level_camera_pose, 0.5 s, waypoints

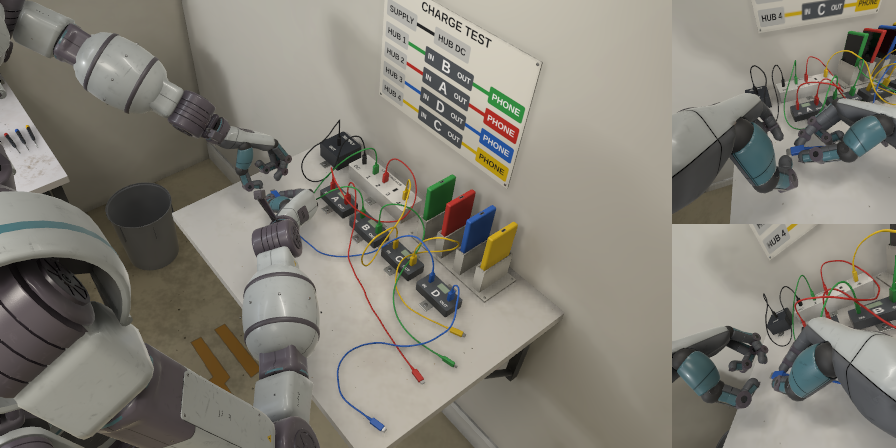R -138 1032 1059, -50 48 72, 85 9 53, 2, tips 26 40 153, 24 71 155, 9 54 83. L -163 1019 1095, 25 91 -33, -80 0 -60, 19, tips 25 -29 133, 26 -81 135, 9 -54 93. Base. Camera 1882, 0 73 69, 100 0 0
R465758515450548572585509553002t500500500i500500500m500500500 L459755524525591467420500440019t500500500i500500500m500500500 B500500500

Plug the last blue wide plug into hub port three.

R465758514449548572584509554000t501520494i503483493 L455750530530587460420500440013t499494500
